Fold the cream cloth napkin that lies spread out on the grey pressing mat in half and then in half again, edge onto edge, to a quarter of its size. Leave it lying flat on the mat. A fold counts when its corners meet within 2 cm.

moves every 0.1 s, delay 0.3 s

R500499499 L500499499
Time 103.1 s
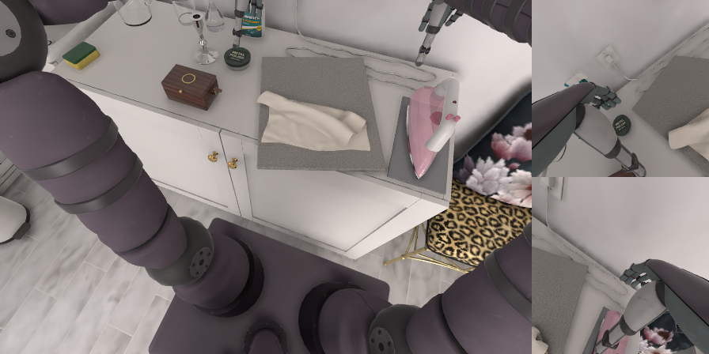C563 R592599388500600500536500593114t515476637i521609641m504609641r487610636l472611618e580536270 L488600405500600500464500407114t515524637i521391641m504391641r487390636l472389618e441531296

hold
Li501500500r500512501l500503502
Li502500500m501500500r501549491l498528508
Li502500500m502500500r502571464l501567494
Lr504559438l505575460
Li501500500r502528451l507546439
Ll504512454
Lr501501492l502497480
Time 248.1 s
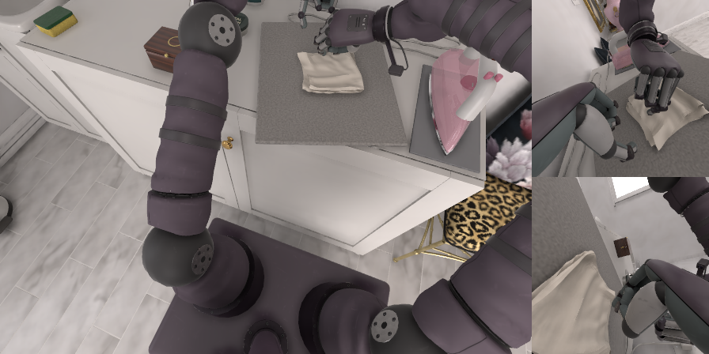C562 R540611400477579557403477492000t522546590i516543641m506535580r491532571l478532563e604556288 L536601416499598482400501509006t515494640i518473577m505474577r491468570l478468563e479565347

R504504500
R506501502
R508499502
R508499502
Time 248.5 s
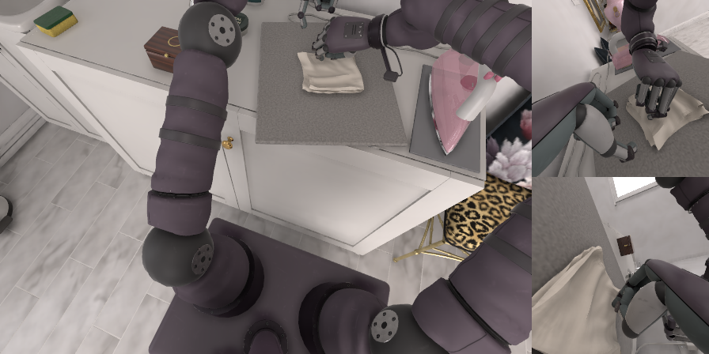C562 R540615400477579557403477492000t522546590i516543641m506535580r491532571l478532563e605558288 L536601416499598482400501509005t515493640i518473577m505474577r491468570l478468563e479565347

R507500502
hold
R503499501
hold
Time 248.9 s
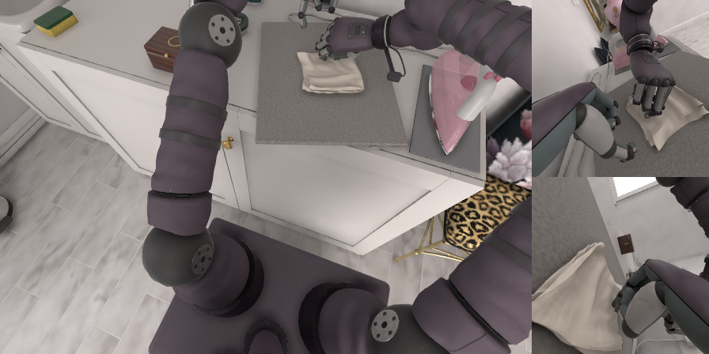C562 R542615402477579557403477492000t522546590i516543641m506535580r491532571l478532563e606559289 L536601416499598482400501510005t515493640i518473577m505474577r491468570l478468563e479565347

hold
hold
R499492499 L501499497
R500483497 L503499495
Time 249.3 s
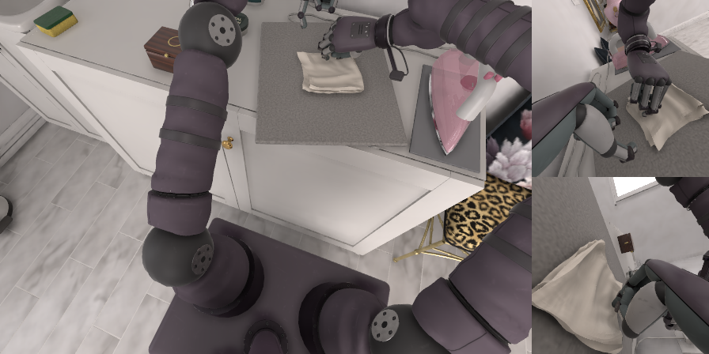C562 R544615402477579557403477493000t522546590i516543641m506535580r491532571l478532563e606559289 L536601416499598482400501510005t515493640i518473577m505474577r491468570l478468563e479565347

R504472490 L508501491
R509466480 L512505486
R514466468 L517508480
R518470459 L519511476
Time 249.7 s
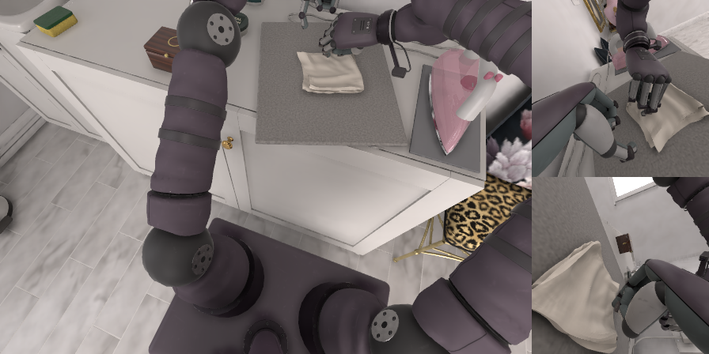C562 R544610401477579557403477492000t522546590i516543641m506535580r491532571l478532563e605557287 L537601414499598482400501510005t515493640i518473577m505474577r491468570l478468563e479563347

R520473453 L520513474
R521474451 L518516475
R519477455 L514517478
R516480463 L509517483
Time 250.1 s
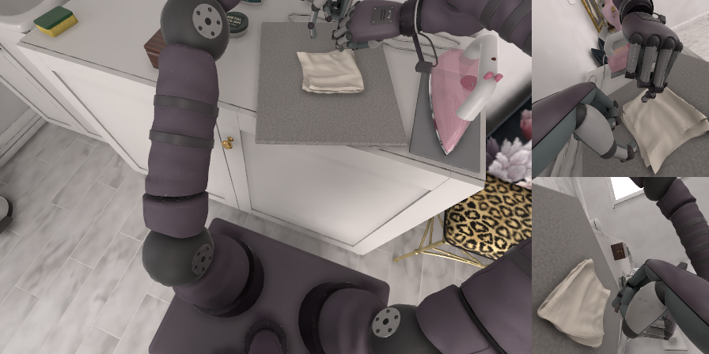C562 R550599388477579558403477493000t522546590i516543641m506535580r491532571l478532563e607549273 L544605407499598482400501510005t515493640i518473577m505474577r491468570l478468563e474557343

R511485472 L505514490
R508489479 L503513495
R505493487 L502510498
L501508499
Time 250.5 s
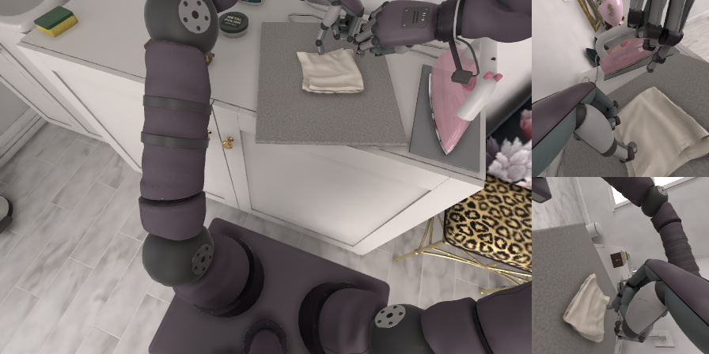C562 R556591374477579558403477493000t522546590i516543641m506535580r491532571l478532563e606542258 L548611401499598482400501510005t515493640i518473577m505474577r491468570l478468563e472554341

L503505501
L505502502
L508500502
L508499502
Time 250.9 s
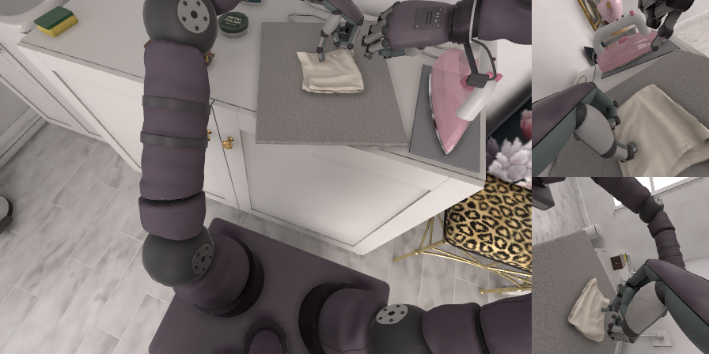C562 R557590371477579557403477492000t522546590i516543641m506535580r491532571l478532563e605540255 L549615401499598482400501509005t515493640i518473577m505474577r491468570l478468563e472554341

L507499502
L505499501
L503499501
hold
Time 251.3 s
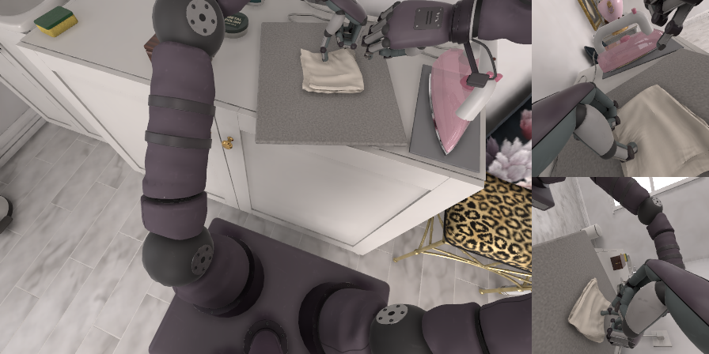C562 R558590371477579557403477492000t522546590i516543641m506535580r491532571l478532563e605540255 L552615402499598482400501510006t515494640i518473577m505474577r491468570l478468563e475556342

hold
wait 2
L500500497
L500499494
L500499493
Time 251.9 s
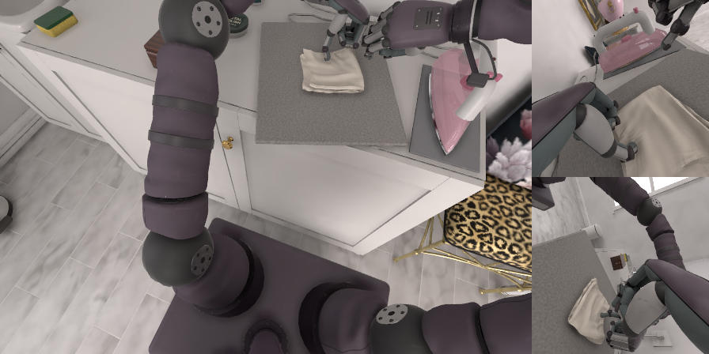C562 R557590371477579557403477492000t522546590i516543641m506535580r491532571l478532563e605540255 L552615402499598482400501509006t516494640i518473577m505474577r491468570l478468563e476557343

L500499493
L500500495
hold
hold
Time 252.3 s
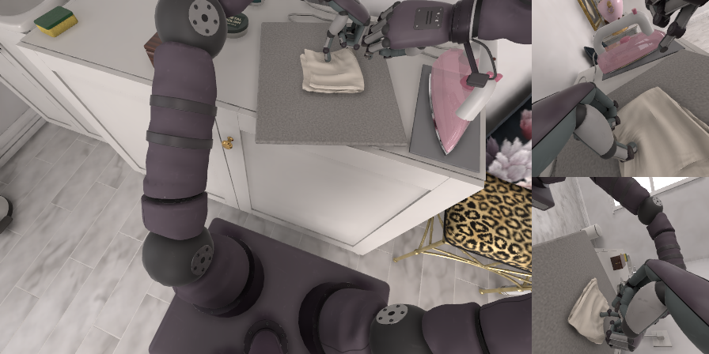C562 R557590371477579557403477492000t522546590i516543641m506535580r491532571l478532563e605540255 L553615401499598482400501510005t515493640i518473577m505474577r491468570l478468563e475555342

hold
L500493500
L499487501
L496480501
L490478500
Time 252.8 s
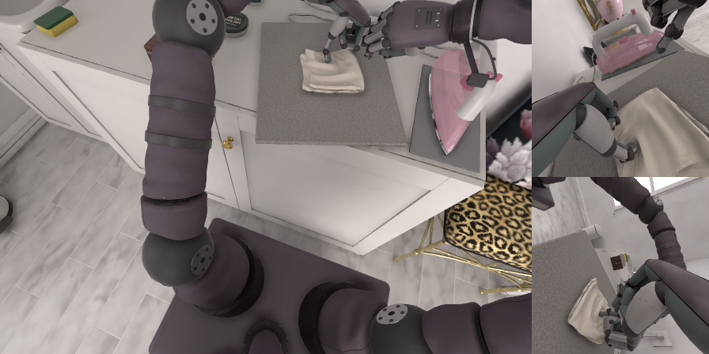C562 R557590371477579557403477492000t522546590i516543641m506535580r491532571l478532563e605540255 L553614400499598482400501510005t515493640i518473577m505474577r491468570l478468563e475555342

L480482499
L470490499
L466499499
L466505500
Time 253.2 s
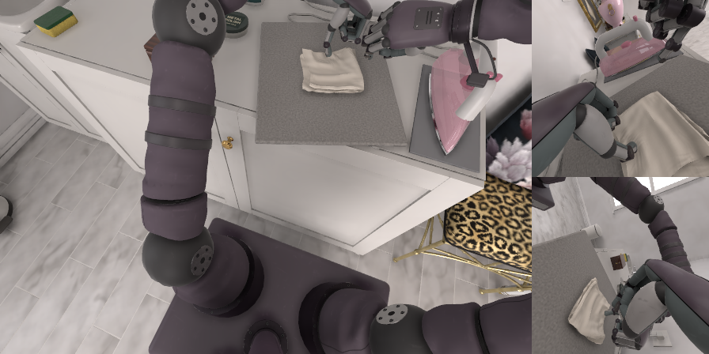C562 R557590371477579557403477492000t522546590i516543641m506535580r491532571l478532563e605540255 L550608400499598482400501509005t515493640i518473577m505474577r491468570l478468563e473553340

L473510500
L481511500500500500500
L489508499
hold
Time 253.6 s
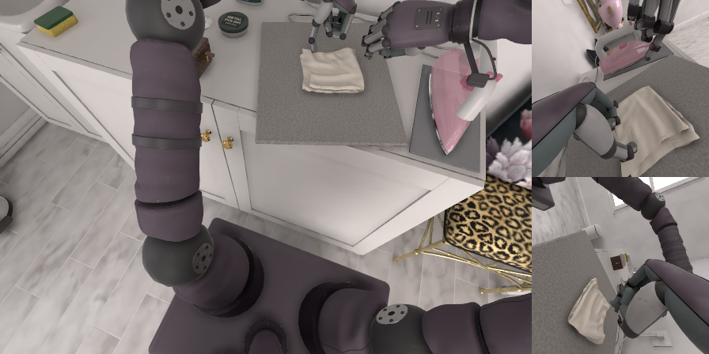C562 R558590371477579557403477492000t522546590i516543641m506535580r491532571l478532563e605540255 L538609401500598482400501509006t515494640i518473577m505474577r491468570l478468563e465551338

hold
hold
hold
L499504496
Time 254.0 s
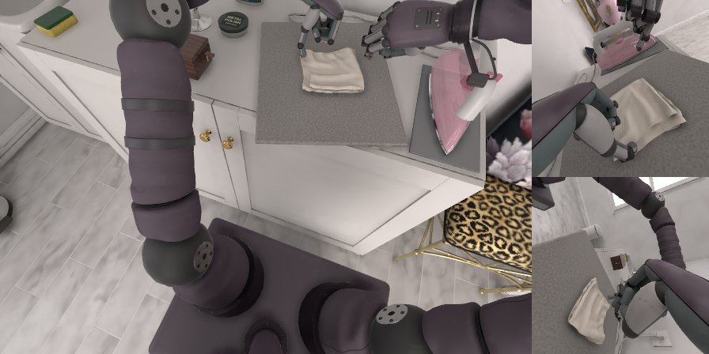C562 R558590371477579557403477492000t522546590i516543641m506535580r491532571l478532563e606540255 L535611401500598482400501509005t515493640i518473577m505474577r491468570l478468563e464550338

L499509493
L499511493
L499509495
L500506498
L500503500
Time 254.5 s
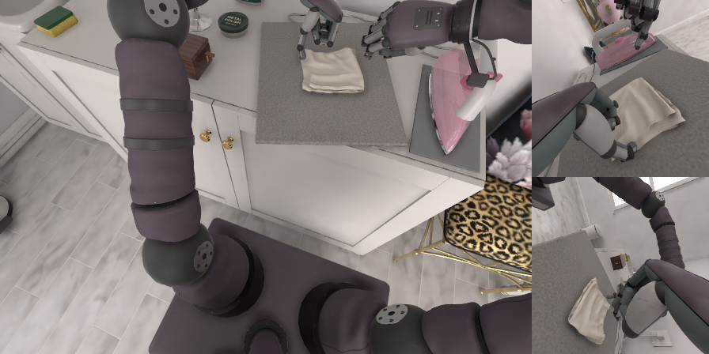C562 R557590371477579557403477492000t522546590i516543641m506535580r491532571l478532563e605540255 L535614399499598482400501510005t515493640i518473577m505474577r491468570l478468563e463550338

L501501503
L501501505
L502500507
L502500507
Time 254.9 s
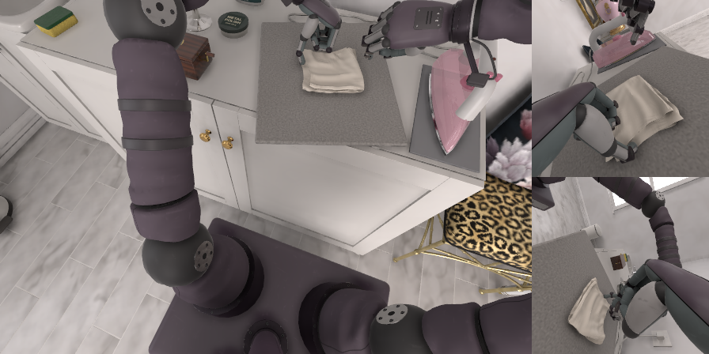C562 R558590371477579557403477492000t522546590i516543641m506535580r491532571l478532563e605540255 L535615399499598482400501509006t516494640i518473577m505474577r491468570l478468563e463550338

L501500505
hold
hold
hold
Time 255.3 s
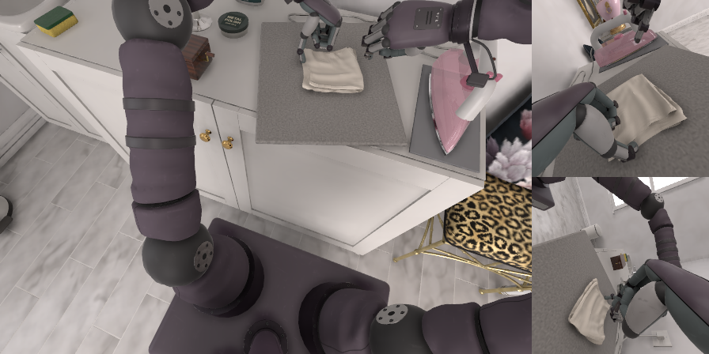C562 R558590371477579557403477493000t522546590i516543641m506535580r491532571l478532563e606540255 L536615402499598482400501509006t517494640i518473577m505474577r491468570l478468563e464552340

R491504504496500500500
R481510510491500500500
R469518517486500500500
R462523521483500500500
R460527523481500500500
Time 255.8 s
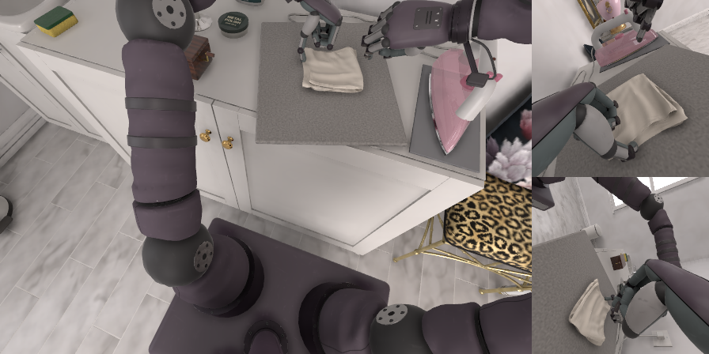C562 R556591372477580555403477493000t522546590i516543641m506535580r491532571l478532563e606541259 L536615402499598482400501509006t517494640i518473577m505474577r491468570l478468563e464552340

R461530522481500501500
R470529518483501500500
R480526512487501500500
R489520508491500500500
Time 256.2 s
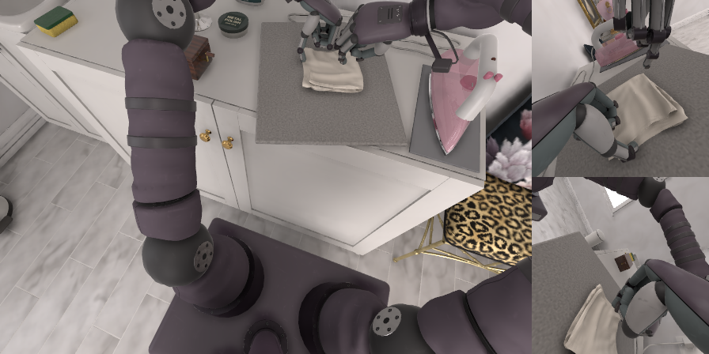C562 R541602380476591533403475499000t522546590i516543641m506535580r491532571l478532563e603548278 L536615402499598482400501509005t517493640i518473577m505474577r491468570l478468563e464552340

R493516505494500500500
R496514502
R498512500
R500510499500500500500
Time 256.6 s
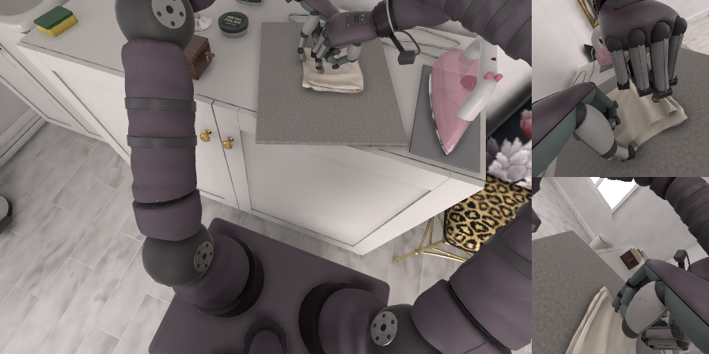C562 R536610383477595520403476502000t522546590i516543641m506535580r491532571l478532563e600553288 L536615402499598482400501509005t517493640i518473577m505474577r491468570l478468563e464552339

R501507499
R500504497
R500501495
R499499493
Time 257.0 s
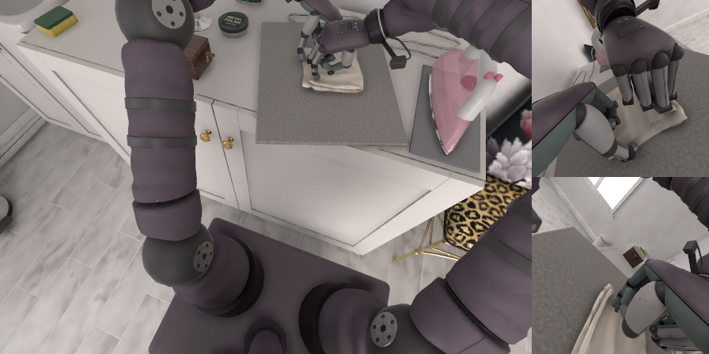C562 R535614383477595519403476503000t522546590i516543641m506535580r491532571l478532563e600554289 L536615402499598482400501509005t517493640i518473577m505474577r491468570l478468563e464552339

R499499492
R500499492
R500499492
hold
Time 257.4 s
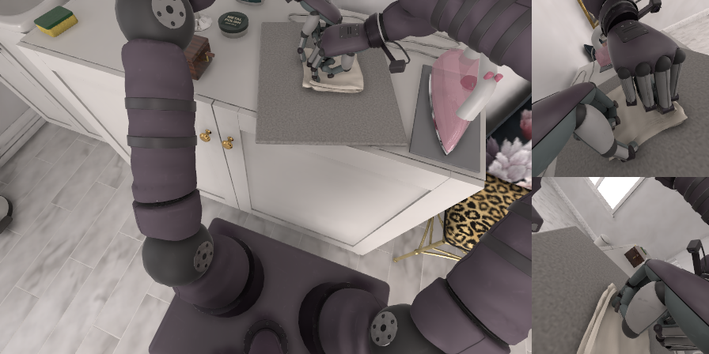C562 R535615382477595519403476503000t522546590i516543641m506535580r491532571l478532563e600553288 L536615402499598482400501509005t517493640i518473577m505474577r491468570l478468563e464552339

hold
hold
R500500499
R500501498
